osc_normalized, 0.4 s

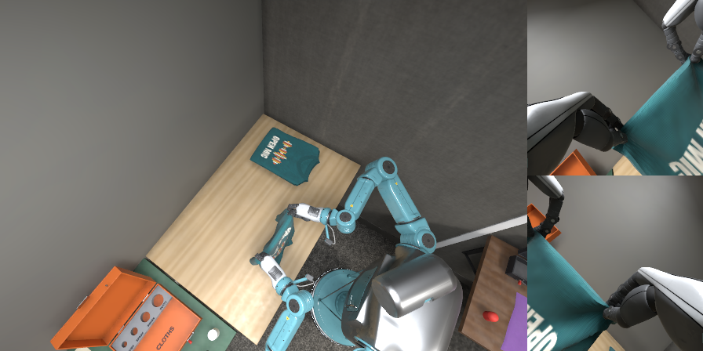R 550 -66 354, 54 10 -84, 82 15 55, 0, tips 17 37 124, 21 52 126, 6 52 125. L 548 146 354, 53 -12 -84, -82 18 -54, 1, tips 17 -37 125, 22 -54 126, 4 -52 126. Base. Camera 456 244 1385, 25 -34 -91, -83 -56 -2

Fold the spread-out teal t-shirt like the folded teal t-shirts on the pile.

[0.136, -0.003, -0.149, -0.017, 0.061, -0.001, 1.00, 0.000, 0.000, 0.000, 0.000, 0.000, 0.000, 0.000, 0.000, 0.000, 0.138, 0.000, -0.146, 0.017, 0.066, -0.001, 1.00, 0.000, 0.000, 0.000, 0.000, 0.000, 0.000, 0.000, 0.000, 0.000, 0.000, 0.000, 0.000]
